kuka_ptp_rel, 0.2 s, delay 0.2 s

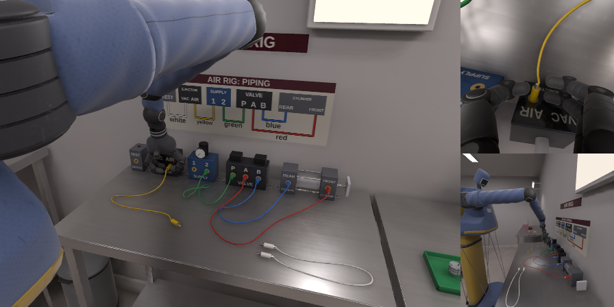R joints 96 15 -122 90 -55 -8 65, 850 -15 41, 24 0 -97, -16 99 -4, 24, tips 0 -24 159, 15 23 160, -15 23 160. Torso joints 871. Base. Camera -143 -530 636, 88 23 -43, 25 -97 1

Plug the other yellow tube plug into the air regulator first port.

PTP_REL {A1 2.06, A2 0.95, A3 0.12, A4 3.06, A5 -0.78, A6 0.36, A7 1.41}
GRIP(22.8)
